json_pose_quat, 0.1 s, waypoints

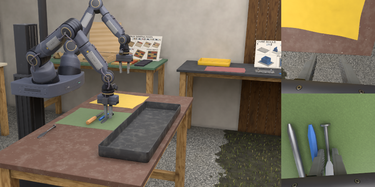R 505 -231 15, 0 0 -100, 100 -2 0, 15. L 396 324 158, 0 0 -100, -100 1 0, 44. Base. Camera 1222 -1916 618, -29 92 -25, 95 30 1
{"right": {"position": [0.505, -0.231, 0.015], "rotation": [0.001, -0.713, -0.701, -0.001], "gripper": 0.015}, "left": {"position": [0.396, 0.324, 0.158], "rotation": [0.000, 0.704, -0.711, -0.001], "gripper": 0.044}, "base": [0.000, 0.000, 0.000]}

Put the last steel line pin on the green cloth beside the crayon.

{"right": {"position": [0.496, -0.244, 0.090], "rotation": [0.000, -0.711, -0.703, -0.005], "gripper": 0.020}, "left": {"position": [0.396, 0.324, 0.159]}}
